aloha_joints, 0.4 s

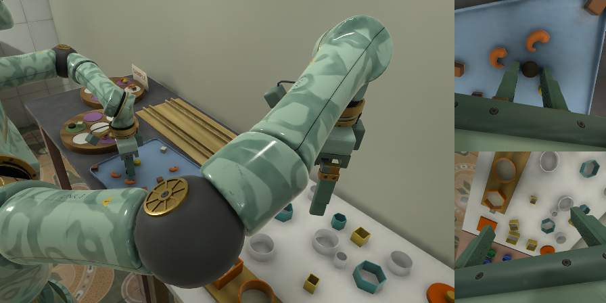R joints 155 62 -125 79 -120 134 -167, 497 -471 294, -1 0 -100, 77 64 0, 110. L joints 97 25 -95 116 114 -103 106, 421 59 23, 0 0 -100, 31 95 0, 31. Torso joints 217. Base. Camera 117 -653 634, 56 58 -59, 74 -67 5
[1.702, 0.434, -1.663, 2.018, 1.983, -1.801, 1.843, 0.29, 2.710, 1.075, -2.186, 1.380, -2.095, 2.345, -2.916, 1.00, 0.217, 0.000, 0.000, 0.000]

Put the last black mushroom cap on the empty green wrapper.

[1.693, 0.433, -1.666, 2.016, 1.971, -1.797, 1.841, 0.29, 2.710, 1.075, -2.186, 1.380, -2.095, 2.345, -2.916, 1.00, 0.217, 0.000, 0.000, 0.000]
